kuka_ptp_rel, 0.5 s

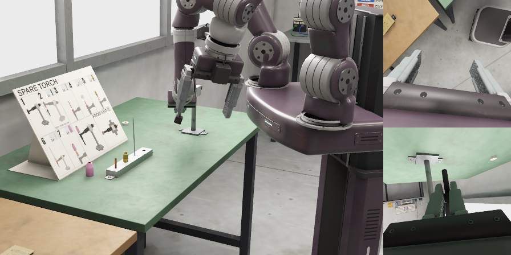R joints 38 31 49 102 59 -56 2, 249 -535 912, -11 -81 -57, 99 -14 0, 14. L joints 22 10 -10 129 22 48 54, 371 248 1137, 17 -23 -96, -99 -3 -17, 94. Torso joints 759. Base. Camera 661 1321 1445, -23 -93 -30, -97 23 3

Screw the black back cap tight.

R: PTP_REL {A1 30.99, A2 -6.01, A3 8.58, A4 5.34, A5 -70.60, A6 -8.36, A7 -5.29}
R: GRIP(10.3)
L: PTP_REL {A1 -0.09, A2 0.21, A3 0.01, A4 -0.19, A5 -0.03, A6 -0.01, A7 0.11}
